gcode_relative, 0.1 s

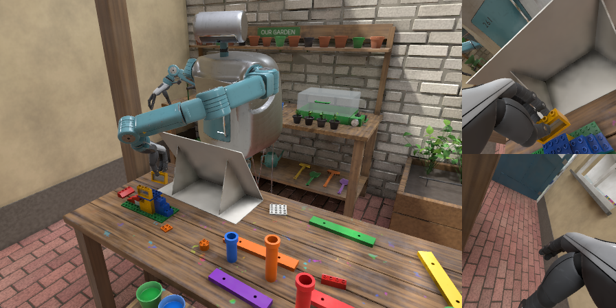R 99 -580 216, -1 0 -100, 97 -26 0, 96, tips 15 -12 123, 21 106 124, 4 106 125. L 484 102 161, 0 0 -100, 89 46 0, 9, tips 14 -36 123, 26 -59 126, 4 -60 126. Base. Camera 921 1029 654, -59 -70 -40, -76 65 -2

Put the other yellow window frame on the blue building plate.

T2 G91 G1 X3.8 Y-9.5 Z-8.0 A0.0 B0.0 C-3.0 S0.0
